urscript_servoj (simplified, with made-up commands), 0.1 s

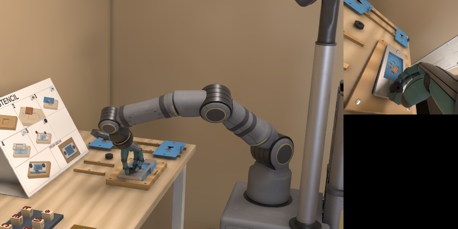R joints -48 47 -45 76 1 89 124, 486 66 896, 2 0 -100, -44 -90 -1, 20, tips 13 23 104, 20 56 105, 6 55 105. Torso joints 479. Base. Camera -50 1587 1549, 25 -93 -28, -96 -27 4
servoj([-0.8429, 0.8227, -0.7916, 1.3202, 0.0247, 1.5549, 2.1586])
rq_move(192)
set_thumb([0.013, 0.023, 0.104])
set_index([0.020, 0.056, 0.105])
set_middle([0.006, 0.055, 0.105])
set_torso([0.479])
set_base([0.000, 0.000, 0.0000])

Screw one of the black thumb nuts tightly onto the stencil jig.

servoj([-0.6695, 0.9681, -0.7898, 1.0563, 0.2585, 1.8543, 2.4890])
rq_move(238)
set_thumb([0.018, 0.050, 0.093])
set_index([0.018, 0.043, 0.101])
set_middle([0.005, 0.043, 0.099])
set_base([0.000, 0.000, -0.0001])
